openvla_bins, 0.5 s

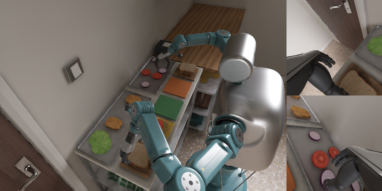R 139 -203 1324, 4 70 71, -99 -4 9, 51, tips 15 14 124, 21 80 125, 4 80 125. L -44 233 791, 16 56 81, 57 -72 39, 86, tips 15 4 124, 22 -97 125, 4 -97 125. Base. Camera 864, -4 -70 -71

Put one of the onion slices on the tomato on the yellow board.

131 134 150 128 128 128 176 128 126 128 128 129 128 128 130 128 128 128 128 128 128 128 229 128 128 128 128 128 128 128 128 128 128 128 128
